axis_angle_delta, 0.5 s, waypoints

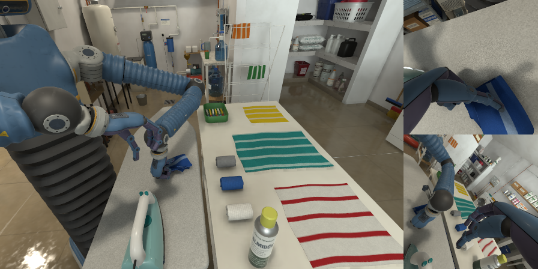R 601 99 1181, 2 24 -97, 9 97 24, 37, tips 15 16 144, 23 67 142, 6 68 142, -10 68 138. L 483 271 893, 5 62 -79, 13 78 62, 22, tips 55 2 138, 17 -33 138, 7 -37 65, -9 -36 58. Camera 1014 -113 1514, -55 62 -55, 76 65 -3

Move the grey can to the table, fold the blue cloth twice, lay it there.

right position: 0.0 0.0 -0.1; rotation: 0.00 -0.27 -0.96 0.6; thumb: 0.0 -0.1 0.0; index: 0.0 -0.1 0.0; middle: 0.0 -0.1 0.0; ring: 0.0 -0.1 0.0
left position: -0.5 0.3 -0.2; rotation: 0.01 -0.01 -1.00 17.1; gripper: 2.0; thumb: 0.8 0.0 -0.3; index: 0.0 0.0 0.0; middle: 0.0 0.0 0.0; ring: -0.1 0.1 0.1
